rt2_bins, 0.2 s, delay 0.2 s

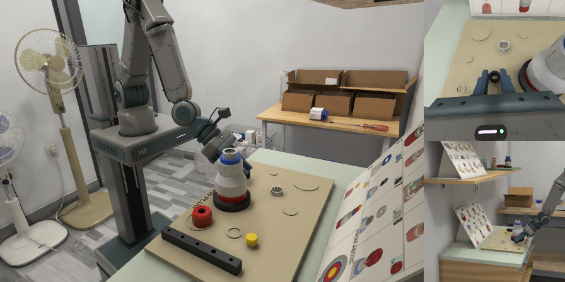R 623 -38 51, 72 21 -66, 29 -96 0, 23. Camera 980 -553 394, -63 68 -38, 75 66 -6

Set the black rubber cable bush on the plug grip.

0 131 115 159 128 128 122 220
